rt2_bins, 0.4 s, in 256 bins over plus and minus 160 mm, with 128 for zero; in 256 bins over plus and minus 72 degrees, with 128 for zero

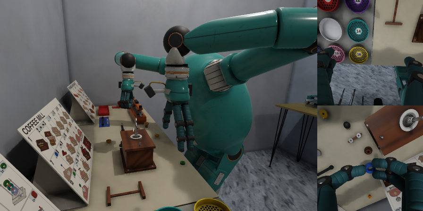R 378 -61 204, 3 5 -100, 45 89 6, 9, tips 0 -15 129, 12 10 131, -12 11 131. L 312 404 251, 0 1 -100, 0 -100 -1, 126, tips 0 75 145, 12 -74 147, -12 -74 147. Base. Camera 486 840 442, -28 -93 -24, -96 28 2

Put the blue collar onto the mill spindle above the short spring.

0 123 207 148 128 128 128 255 128 128 128 128 128 128 128 128 128 128 128 128 128 128 128 0 128 128 128 128 128 128 128 128 128 128 128 128
